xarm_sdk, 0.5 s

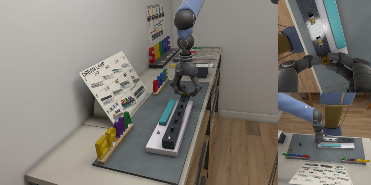R 563 -165 936, -1 0 -100, 94 -34 -1, 12, tips 0 -19 158, 15 17 159, -15 16 159. Base. Camera 372 836 1392, 37 -84 -39, -92 -37 -9
arm.set_servo_cartesian([563.1, -164.5, 935.9, -179.5, -0.1, 69.9])
arm.set_gripper_position(69)
arm.move_thumb(0.0, -18.7, 157.7)
arm.move_index(15.2, 16.8, 158.9)
arm.move_middle(-15.2, 15.6, 158.8)
base.move(0.0, 0.0, 0.0)

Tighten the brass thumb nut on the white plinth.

arm.set_servo_cartesian([564.8, -163.0, 937.1, -179.5, 0.4, 20.5])
arm.set_gripper_position(0)
arm.move_thumb(0.0, -7.3, 151.6)
arm.move_index(15.2, 6.8, 155.8)
arm.move_middle(-15.2, 6.7, 155.5)
base.move(0.1, 0.0, 0.0)
